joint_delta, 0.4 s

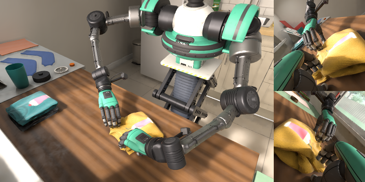R joints 91 55 -111 105 106 -9 -31, 509 -76 24, 18 29 -94, 48 81 34, 36, tips 15 22 125, 21 73 125, 4 73 126, -12 73 122, -28 75 109. L joints 56 21 -37 58 96 -83 -83, 559 70 23, -5 -34 -94, 12 93 -34, 36, tips 15 -22 124, 21 -73 126, 4 -73 125, -13 -73 122, -28 -75 109. Torso joints 218. Base. Camera 874 333 563, -64 -51 -58, -63 78 0

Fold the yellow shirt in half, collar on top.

R485497513495506504487479t501517496i499491498m500494498r500494500l500494500 L493497503502502507498481t501485497i499509498m500504498r500506500l500507500 B500500500
